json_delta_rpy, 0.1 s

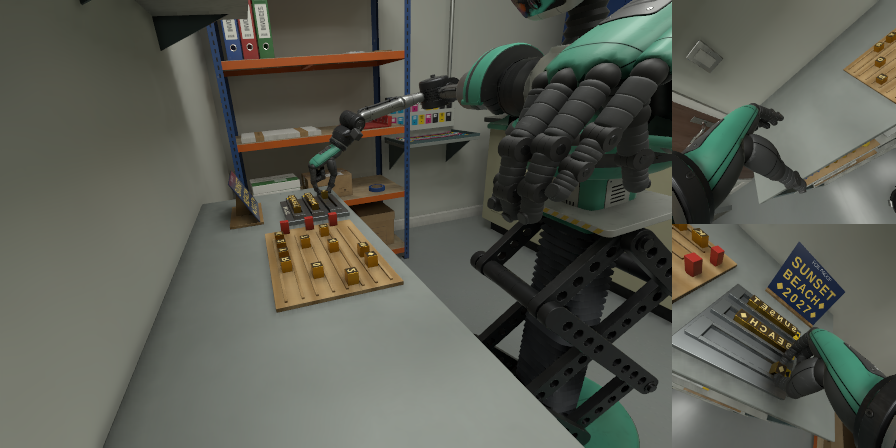R 493 -399 41, 2 -1 -100, 100 5 2, 6, tips 15 32 124, 16 61 125, 7 45 62, -10 43 56, -22 41 51. L 402 360 234, 0 0 -100, -100 0 0, 96, tips 15 12 123, 21 -106 124, 4 -106 125, -12 -107 122, -28 -104 102. Camera 623 563 317, -15 -91 -37, -98 19 -8

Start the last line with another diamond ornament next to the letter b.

{"right": {"grip": 0.00}}
